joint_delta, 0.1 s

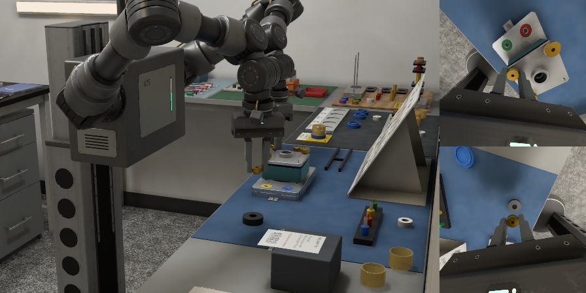R joints 133 26 -125 110 -64 31 50, 493 -223 139, -1 0 -100, -87 -49 1, 25. L joints 125 14 -111 117 -64 25 56, 439 99 103, 0 0 -100, 68 -73 0, 25. Torso joints 576. Base. Camera 908 -1486 566, -36 89 -28, 93 37 0

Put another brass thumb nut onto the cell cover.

R500500500501500499501495 L513495479503523503199495 B500500500
